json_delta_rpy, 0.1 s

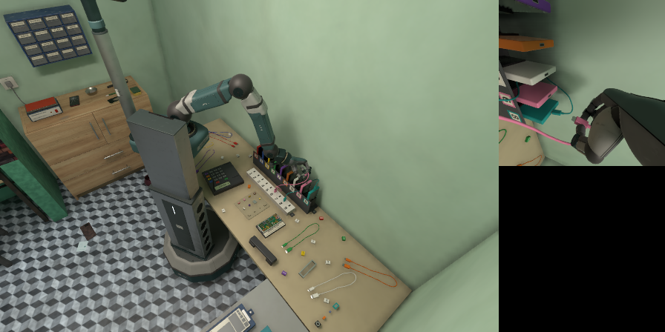R 164 -632 250, -41 -71 -57, 85 -53 4, 0, tips 18 37 105, 19 57 106, 7 45 63. Base. Camera -754 -691 1249, 64 26 -73, 39 -92 1

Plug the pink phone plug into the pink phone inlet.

{"arm": {"position": {"x": 6.4, "y": -3.7, "z": -13.5}, "rotation": {"roll": 0.2, "pitch": 0.1, "yaw": 0.5}, "thumb": {"thumb_x": 0.2, "thumb_y": -0.2, "thumb_z": 1.7}, "index": {"index_x": 0.3, "index_y": -1.6, "index_z": -0.9}}}
